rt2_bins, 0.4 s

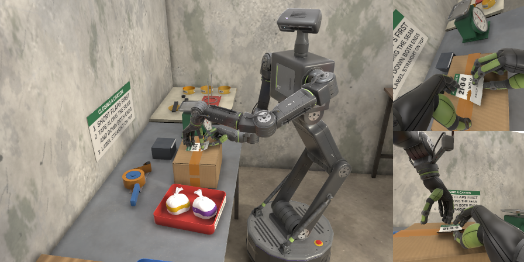R 483 -46 152, 87 3 -49, 39 -65 65, 14, tips 15 43 122, 26 70 126, 6 75 124, -10 43 56, -22 41 51. L 554 -21 171, -5 19 -98, -26 94 20, 75, tips 15 -2 124, 21 -92 126, 4 -92 125, -12 -93 122, -28 -94 107. Base. Camera 955 1336 959, -25 -86 -45, -95 31 -5

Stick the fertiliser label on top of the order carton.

0 128 128 128 128 128 128 217 128 128 128 128 128 128 128 128 128 128 128 128 128 128 128 126 125 116 128 128 128 55 128 128 128 128 128 128 128 128 128 128 128 128 128 128 128 128 128 128
